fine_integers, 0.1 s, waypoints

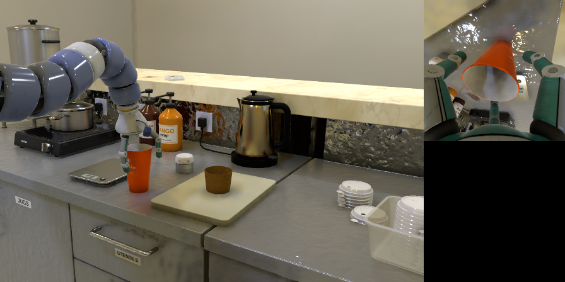R 898 -29 106, 25 5 -97, -65 75 -13, 109, tips 0 -62 147, 54 31 147, -54 31 147. Camera 28 -849 463, 82 52 -25, 54 -84 1
89783,-2938,10650,-10310,26940,-606,10904,0,-6219,14684,5418,3133,14715,-5431,3150,14721

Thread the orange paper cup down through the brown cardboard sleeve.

89697,-2986,10242,-10231,26869,-664,10995,0,-6283,14680,5472,3180,14706,-5485,3194,14714
